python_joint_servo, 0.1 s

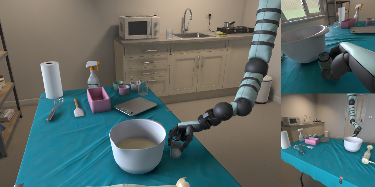R joints -39 13 61 49 -26 73, 530 182 50, 59 34 -73, 50 -87 0, 38, tips 15 19 124, 23 72 126, 5 72 125, -11 40 66, -27 38 59. Torso joints 464. Base. Camera 894 903 606, -26 -89 -38, -96 29 -1
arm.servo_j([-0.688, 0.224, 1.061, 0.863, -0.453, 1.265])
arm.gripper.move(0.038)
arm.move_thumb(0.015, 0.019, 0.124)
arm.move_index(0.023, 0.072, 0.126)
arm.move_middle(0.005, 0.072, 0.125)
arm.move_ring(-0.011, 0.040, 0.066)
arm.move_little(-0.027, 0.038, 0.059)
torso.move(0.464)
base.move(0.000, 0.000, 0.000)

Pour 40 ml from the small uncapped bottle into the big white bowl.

arm.gripper.move(0.021)
arm.move_thumb(0.017, 0.040, 0.120)
arm.move_index(0.022, 0.062, 0.123)
arm.move_middle(0.005, 0.063, 0.122)
arm.move_ring(-0.011, 0.040, 0.063)
arm.move_little(-0.027, 0.038, 0.056)
